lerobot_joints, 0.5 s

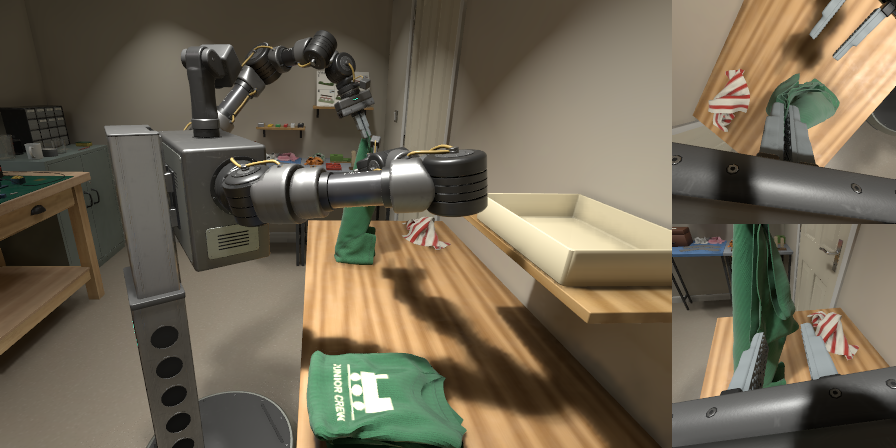R joints 106 53 -101 139 -16 -32 -86, 508 -91 328, 63 74 -25, 78 -58 25, 36. L joints 138 11 -101 87 -66 33 -104, 537 8 438, 29 -31 -91, -93 14 -35, 4. Torso joints 679. Base. Camera -172 -943 566, 51 79 -34, 85 -53 2
{"right_j1.pos": 105.7, "right_j2.pos": 53.0, "right_j3.pos": -100.7, "right_j4.pos": 138.6, "right_j5.pos": -16.0, "right_j6.pos": -31.5, "right_j7.pos": -86.4, "right_grip.pos": 33, "left_j1.pos": 137.8, "left_j2.pos": 11.0, "left_j3.pos": -100.9, "left_j4.pos": 87.0, "left_j5.pos": -66.3, "left_j6.pos": 33.0, "left_j7.pos": -103.7, "left_grip.pos": 3, "t1.pos": 679.0, "forward.pos": 0.0, "left.pos": 0.0, "turn_left.pos": 0.0}

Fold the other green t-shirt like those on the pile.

{"right_j1.pos": 101.5, "right_j2.pos": 52.7, "right_j3.pos": -99.9, "right_j4.pos": 138.4, "right_j5.pos": -11.8, "right_j6.pos": -33.7, "right_j7.pos": -92.7, "right_grip.pos": 33, "left_j1.pos": 137.9, "left_j2.pos": 10.7, "left_j3.pos": -100.7, "left_j4.pos": 87.1, "left_j5.pos": -66.9, "left_j6.pos": 32.2, "left_j7.pos": -101.6, "left_grip.pos": 2, "t1.pos": 678.9, "forward.pos": 0.0, "left.pos": 0.0, "turn_left.pos": 0.0}
